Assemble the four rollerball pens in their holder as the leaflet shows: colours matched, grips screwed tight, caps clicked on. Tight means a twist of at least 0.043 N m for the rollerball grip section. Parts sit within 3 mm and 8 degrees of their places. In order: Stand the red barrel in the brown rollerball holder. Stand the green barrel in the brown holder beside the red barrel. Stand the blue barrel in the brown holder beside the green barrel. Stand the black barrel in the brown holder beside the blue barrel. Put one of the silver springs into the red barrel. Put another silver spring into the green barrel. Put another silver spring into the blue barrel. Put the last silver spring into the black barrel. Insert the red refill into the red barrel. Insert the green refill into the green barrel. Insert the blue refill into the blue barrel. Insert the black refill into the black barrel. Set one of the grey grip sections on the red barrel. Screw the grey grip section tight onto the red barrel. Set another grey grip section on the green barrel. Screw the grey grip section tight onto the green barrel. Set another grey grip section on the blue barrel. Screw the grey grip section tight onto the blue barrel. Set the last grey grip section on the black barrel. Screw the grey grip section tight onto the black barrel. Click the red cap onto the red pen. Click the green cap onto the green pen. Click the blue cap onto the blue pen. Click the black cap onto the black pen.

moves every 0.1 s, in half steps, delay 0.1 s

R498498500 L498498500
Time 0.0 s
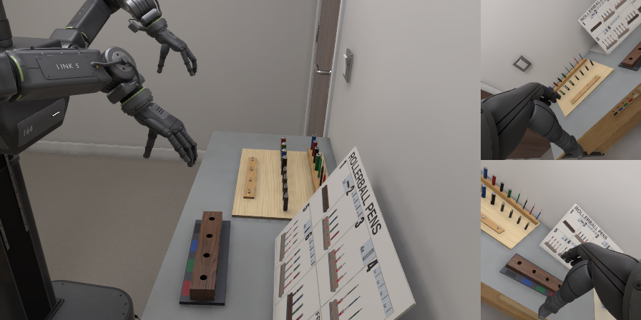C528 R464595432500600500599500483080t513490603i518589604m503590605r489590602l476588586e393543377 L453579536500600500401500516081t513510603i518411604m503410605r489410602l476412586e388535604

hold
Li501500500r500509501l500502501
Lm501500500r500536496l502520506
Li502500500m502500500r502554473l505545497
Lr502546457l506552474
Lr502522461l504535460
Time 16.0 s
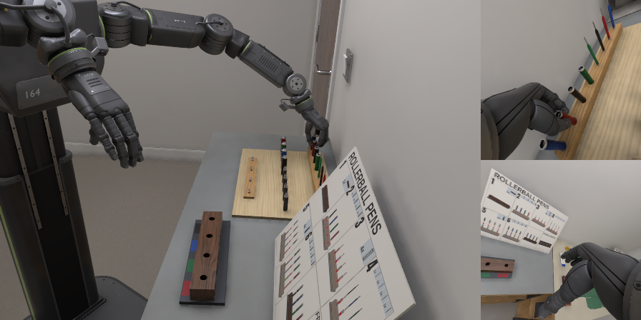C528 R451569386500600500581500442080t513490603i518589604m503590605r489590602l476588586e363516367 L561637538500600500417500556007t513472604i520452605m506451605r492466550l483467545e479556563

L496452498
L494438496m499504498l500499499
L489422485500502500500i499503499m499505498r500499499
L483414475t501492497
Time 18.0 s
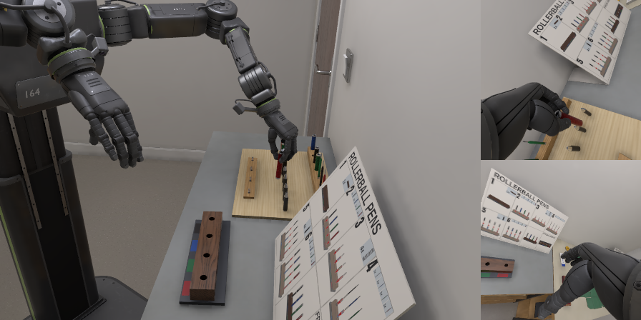C528 R451569386500600500581500442080t513490603i518589604m503590605r489590602l476588586e363516367 L524618471500600501421500561006t513471604i520453605m505452606r491464547l482465543e486544551

L434504389
L434504389500504500500e525506399
L434502389e520504393
L436502389e516504389
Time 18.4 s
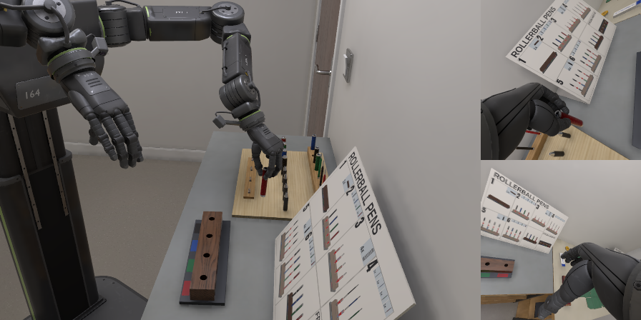C528 R451569386500600500581500442080t513490603i518589604m503590605r489590602l476588586e363516367 L513619452500600500422500562006t513471604i520453605m505452606r491464547l482465543e490545534

L436504389498502500500t500491497i499503499m500506496
L436504389498504500500
L434504389
L434504389e484514383
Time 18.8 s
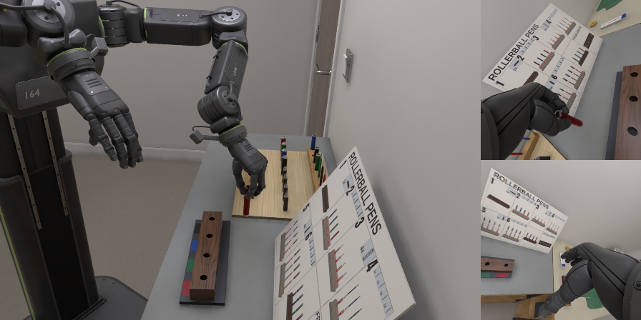C528 R451569386500600500581500442080t513490603i518589604m503590605r489590602l476588586e363516367 L500620429500600500423500564006t513471604i520453605m505452605r491464547l482465543e491548515

L436504389500502500500e476512383
L436504391e470512389
L441504399498504498500e464516394
L445504407
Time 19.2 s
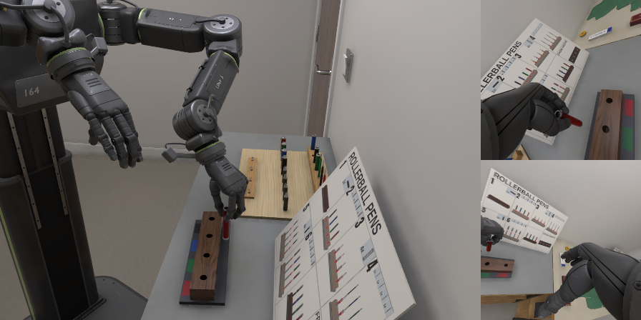C528 R451569386500600500581500442080t513490603i518589604m503590605r489590602l476588586e363516367 L490621412499600501424499564006t513471604i520453605m505452605r491464547l482465543e486550495

L456510424
L465520446
L480524469
L491522488500502500500
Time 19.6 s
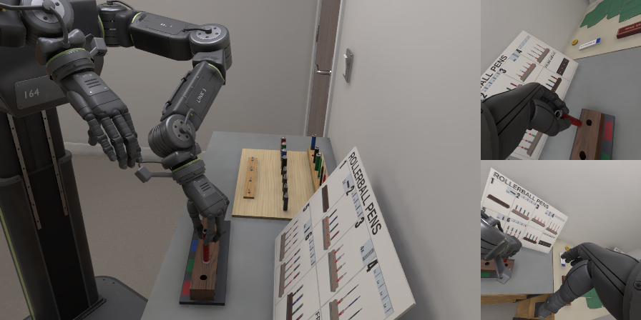C528 R451569386500600500581500442080t513490603i518589604m503590605r489590602l476588586e363516367 L482624398500600500424500566006t513471604i520453605m505452605r491464547l482465543e480553484

L498514498
L500508502
hold
hold
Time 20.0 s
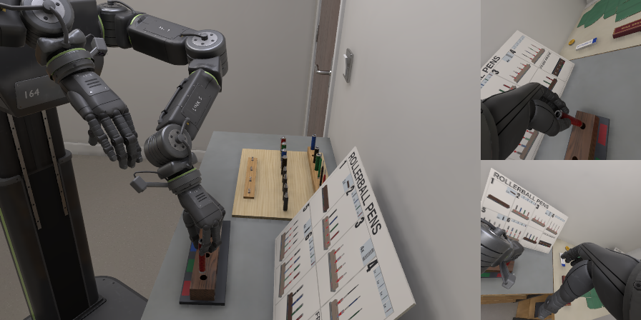C528 R451569386500600500581500442080t513490603i518589604m503590605r489590602l476588586e363516367 L482626397500600500425500566006t513471604i520453605m505452605r491464547l482465543e479555483

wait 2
L498498504
L500504504
L500512504
L500520504
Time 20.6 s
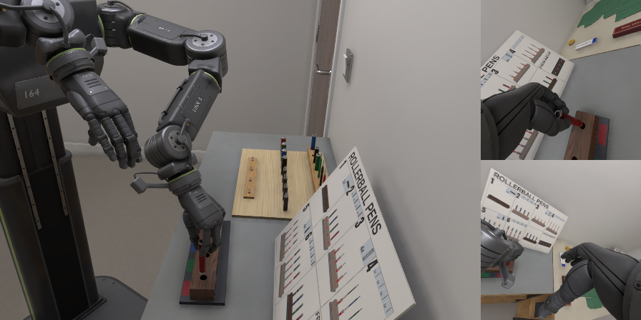C528 R451569386500600500581500442080t513490603i518589604m503590605r489590602l476588586e363516367 L482627398500600500425500566006t513471604i520453605m505452605r491464547l482465543e479556483

L500524504
L500528502
L498536502502498498500
L498538502e487520487
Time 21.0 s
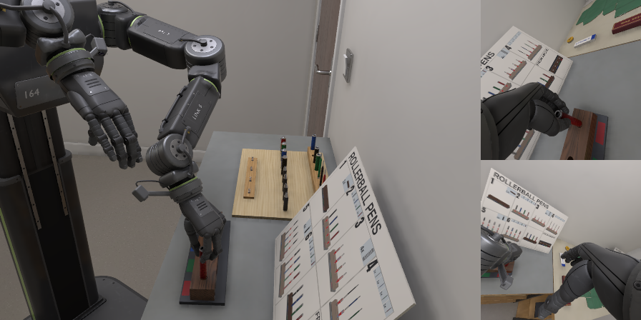C528 R451569386500600500581500442080t513490603i518589604m503590605r489590602l476588586e363516367 L482632398500600501425500566006t513471604i520453605m505452605r491464547l482465543e478559482

L498534502
L500522502
hold
hold
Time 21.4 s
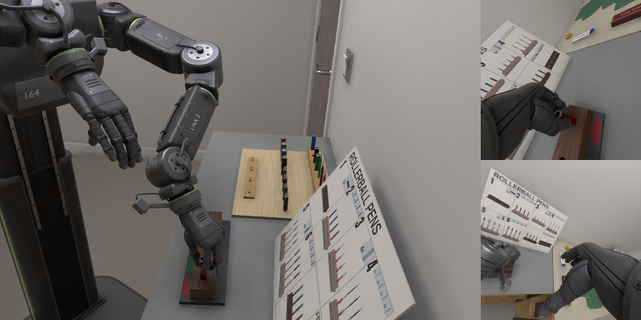C528 R451569386500600500581500442080t513490603i518589604m503590605r489590602l476588586e363516367 L482637398501600501424500566006t513471604i520453605m505452605r491464547l482465543e477561481

hold
Lt499490497m500506498
hold
L500500504
L500500506
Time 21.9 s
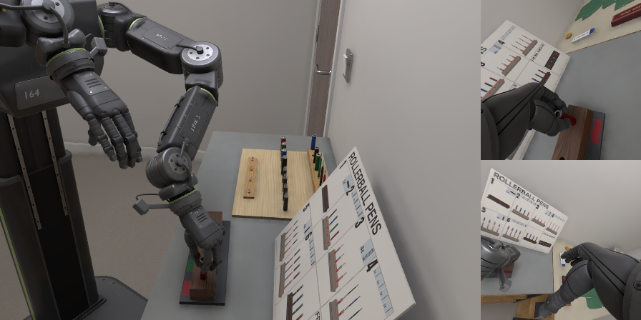C528 R451569386500600500581500442080t513490603i518589604m503590605r489590602l476588586e363516367 L482637397501600501424500566006t512471604i520453605m505451605r491464547l482465543e477561481

hold
hold
hold
L500498502t500492498m500506497
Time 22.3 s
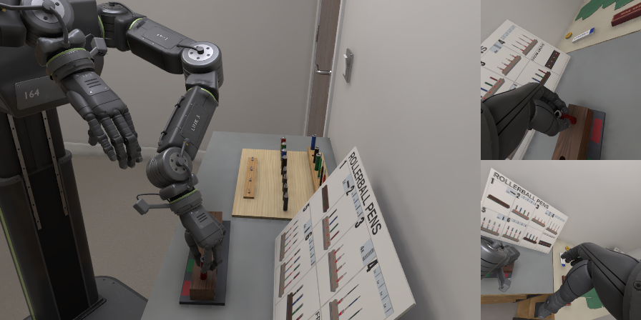C528 R451569386500600500581500442080t513490603i518589604m503590605r489590602l476588586e363516367 L483637398501600501424500566006t512471604i520453605m505451605r491464547l482465543e477561481

L500496502t500497499i500501500m500503499
L500494504t500501500i500499500m500499500
L500492504
L498482504t500501500i500498500m500498500
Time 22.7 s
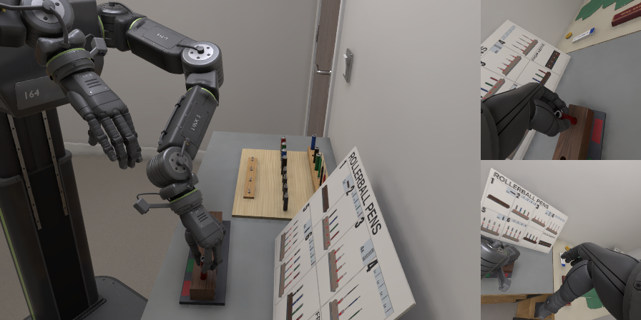C528 R451569386500600500581500442080t513490603i518589604m503590605r489590602l476588586e363516367 L483637398501600501424500566009t512473604i520452605m505450606r491464547l482465543e477561482

L498470504t500502500i500497500m500498500
L502452506t500504500i500494500m500495500
L507442514t501506500i500492500m500493500r500501504l501502502
L520448535500502500500r500501503l500502504e526462533
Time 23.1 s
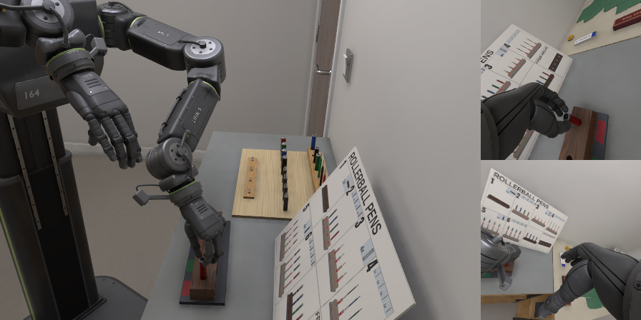C528 R451569386500600500581500442080t513490603i518589604m503590605r489590602l476588586e363516367 L483629399501600501424500566020t512477604i520445605m505444606r491465549l482466544e479557483

L533462556r500502506l500501503e533466552
L550478581t500501500m500499500r500501504l500500505e538472572
L561486597r500500503e539478588
L566490607r500500502
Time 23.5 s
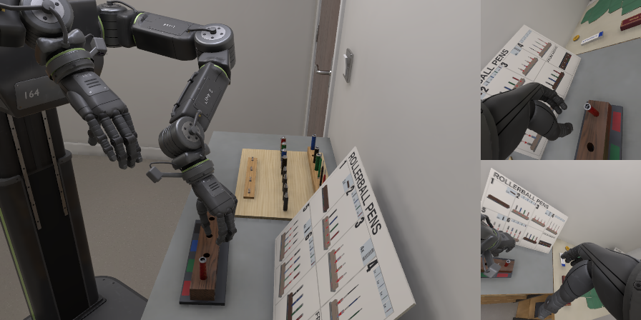C528 R451569386500600500581500442080t513490603i518589604m503590605r489590602l476588586e363516367 L491625410501600501425500566024t513479604i520443605m505442606r491466553l482467548e486551495

L566490607500502502500r500500502
L568490607
L568490609l500500501e517480603
Re502502500 L566490609
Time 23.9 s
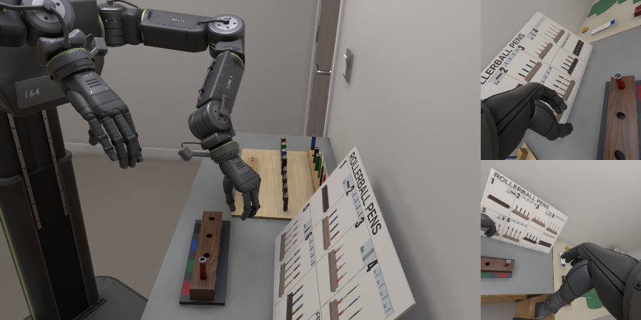C528 R451569386500600500581500442080t513490603i518589604m503590605r489590602l476588586e363516367 L503623429501600501426500567024t512479604i520443605m505442606r491466555l482467550e491549514

L566490607
L566488605500502500500
L566492607
L568490607
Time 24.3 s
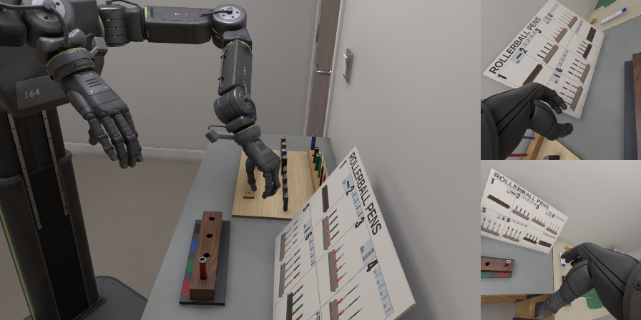C528 R451569386500600500581500442080t513490603i518589604m503590605r489590602l476588586e363516367 L515622448501600500426500568024t512479604i520443605m505442606r491466555l482467550e490546532

L568490607
L566490607500502502500
L566490607
L566488605e477488561
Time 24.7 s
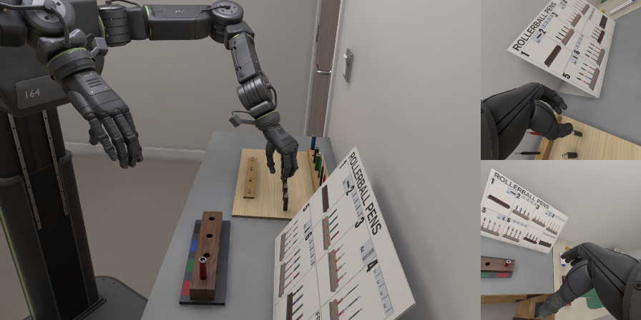C528 R451569386500600500581500442080t513490603i518589604m503590605r489590602l476588586e363516367 L528620466500600500427500568024t512479604i520443605m505442606r491466555l482467550e487544547

L566490605e477496557
L566488605e477504553
L566490607
L566490605500502500500
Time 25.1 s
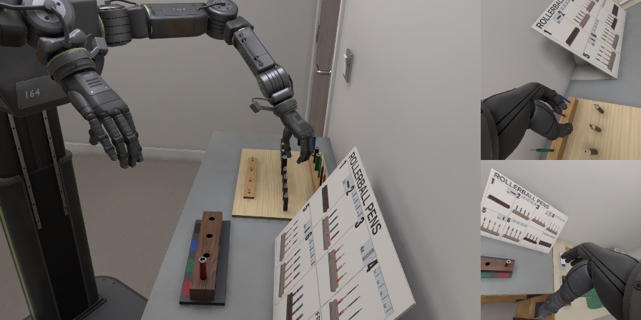C528 R451569386500600500581500442080t513490603i518589604m503590605r489590602l476588586e363516367 L540618485500600500427500568024t512479604i520443605m505442606r491466555l482467550e483545557

L566490605
L566492605
L563496603500502498500
L557510591
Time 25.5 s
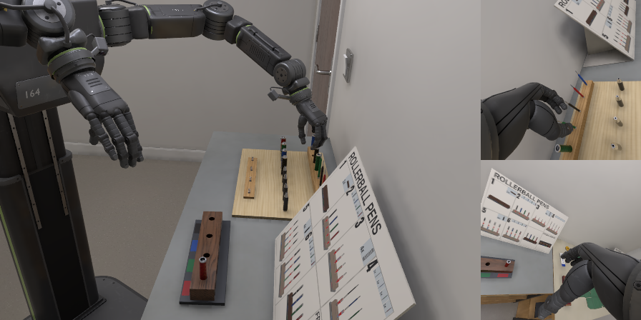C528 R451569386500600500581500442080t513490603i518589604m503590605r489590602l476588586e363516367 L552617503499600500428500569024t512479604i520443605m505442606r491466555l482467550e480547562

L546526578
L533540554
L520548533
L507540516
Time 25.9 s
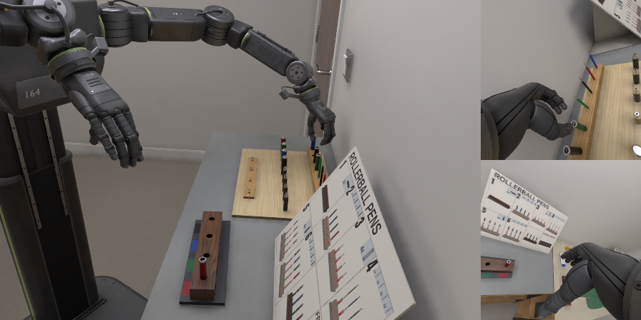C528 R451569386500600500581500442080t513490603i518589604m503590605r489590602l476588586e363516367 L559624515500600499428500569024t512479604i520443605m505442606r491466555l482467550e481552561

L500528506
L498514502
L498506498
hold
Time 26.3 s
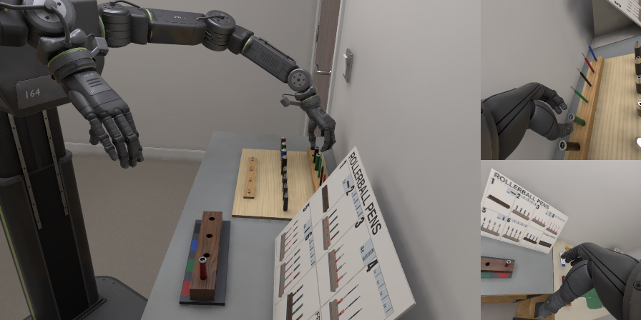C528 R451569386500600500581500442080t513490603i518589604m503590605r489590602l476588586e363516367 L560628516500600500428500569024t512479604i520443605m505442606r491466555l482467550e481554559

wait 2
L496498500
hold
L494498498
hold
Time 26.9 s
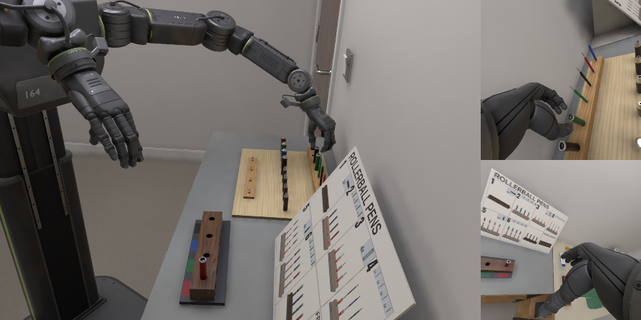C528 R451569386500600500581500442080t513490603i518589604m503590605r489590602l476588586e363516367 L560628515500600500428500569024t512479604i520443605m505442606r491466555l482467550e481554559

hold
hold
L496508498
L496520496e507506486
L496536494
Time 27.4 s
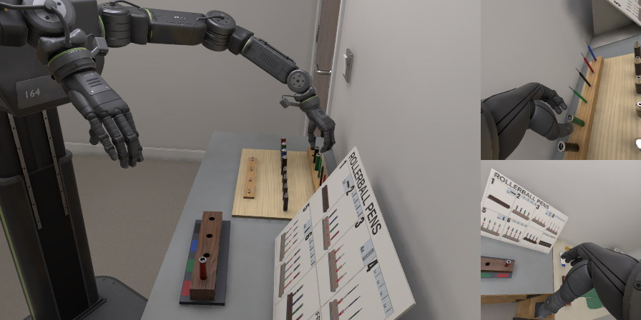C528 R451569386500600500581500442080t513490603i518589604m503590605r489590602l476588586e363516367 L559629515500600500428500569024t512479604i520443605m505442606r491466555l482467550e482554559

L498542496
L496538498
L496526500
L496512502
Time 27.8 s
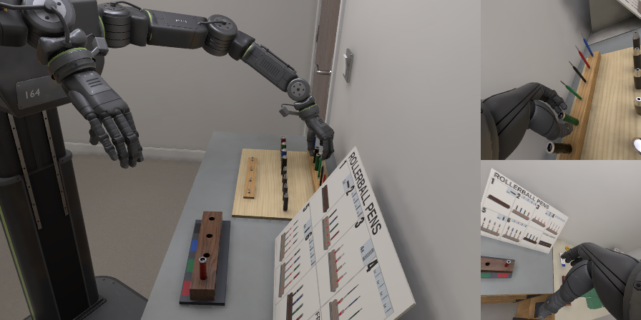C528 R451569386500600500581500442080t513490603i518589604m503590605r489590602l476588586e363516367 L559636514500600500428500569024t512479604i520443605m505442606r491466555l482467550e483558556

L496504500500500500500
hold
L498498498t500498500i500502500m500504499
Lt500495500i500504500m500506499
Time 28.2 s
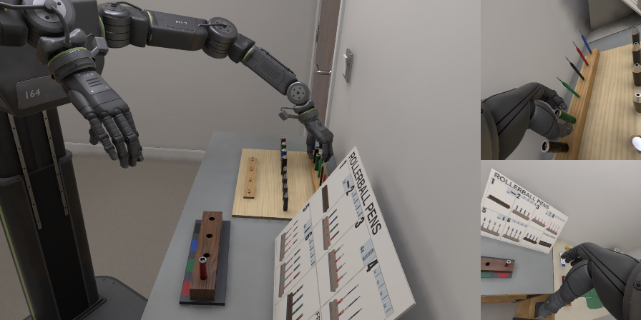C528 R451569386500600500581500442080t513490603i518589604m503590605r489590602l476588586e363516367 L559637515500600500428500569024t512479604i520443605m505442606r491466555l482467550e483558555

hold
Lt500496500i500504500m500504500
Lt500496500i500504500m500504500
Lt500496500i500504500m500504500
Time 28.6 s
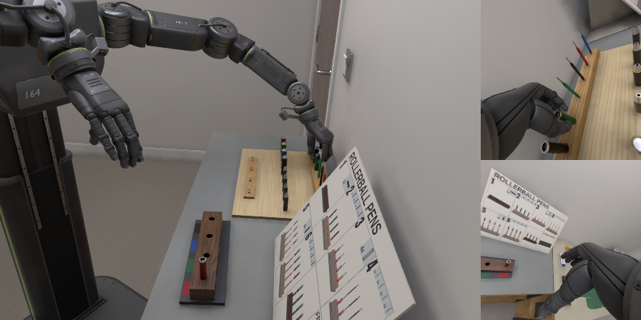C528 R451569386500600500581500442080t513490603i518589604m503590605r489590602l476588586e363516367 L559638514500600500428500569014t513474604i520447605m505448605r491466555l482467550e483558555

Lt500496500i500504500m500504500
Lt500501500i500505500m500499500
Lm500499500
Li500505500
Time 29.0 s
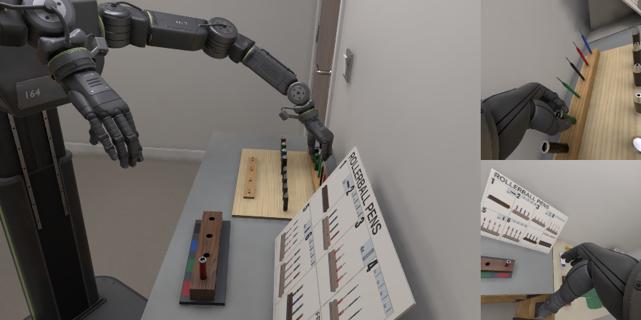C528 R451569386500600500581500442080t513490603i518589604m503590605r489590602l476588586e363516367 L559637514500600500428500569010t513473605i520452605m506449605r491466555l482467550e483558555

Lt500498500i500502500m500501500
Lt501493498i499502499m500503499r500500499l501500499
Lr500500497l501500498
hold
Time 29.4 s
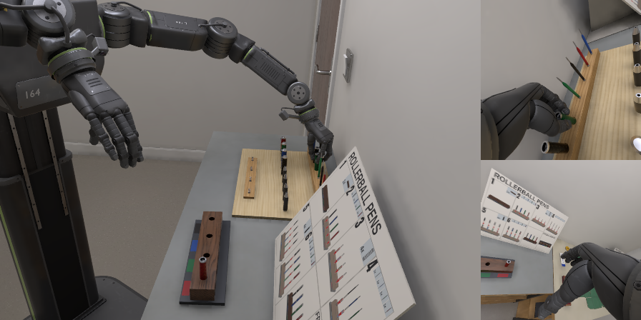C528 R451569386500600500581500442080t513490603i518589604m503590605r489590602l476588586e363516367 L559637514500600500428500569008t513472604i520454605m506450605r491466555l482467550e483558555

Lt500494499i499503499m499504499l500500498
Lr500500498l500500498
Lm500504498r500500498
Lt500493498i500503499m500505498r500500498l501500498
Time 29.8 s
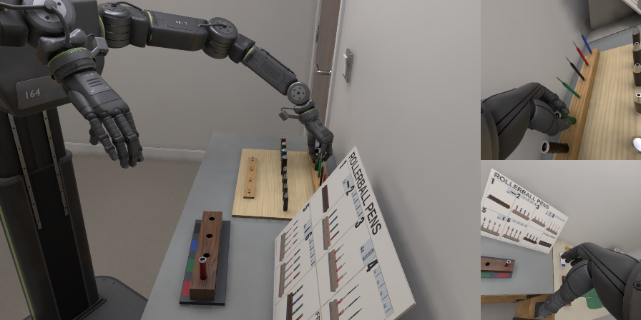C528 R451569386500600500581500442080t513490603i518589604m503590605r489590602l476588586e363516367 L559638514500600500428500569006t513471604i519455605m505450606r491466552l482467547e483558555

Lt500492498i500503499r500500498
Lr500500498l500499498
Lr500499498
L498496498i499503499m500506497l500499498
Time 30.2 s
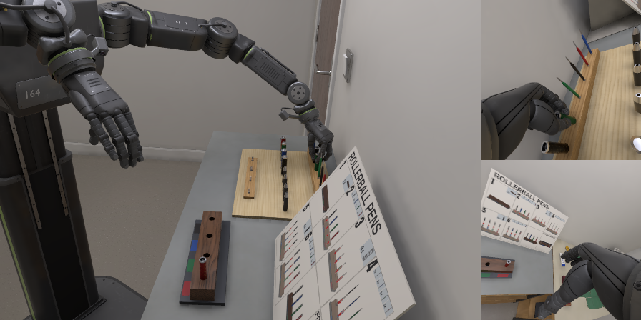C528 R451569386500600500581500442080t513490603i518589604m503590605r489590602l476588586e363516367 L559637514500600500428500569006t513471605i520455605m505450605r492466549l482466545e483558555

Lt499492497r500499498
hold
Lt499491497r500499499l500499499
Lt500491497r500499499
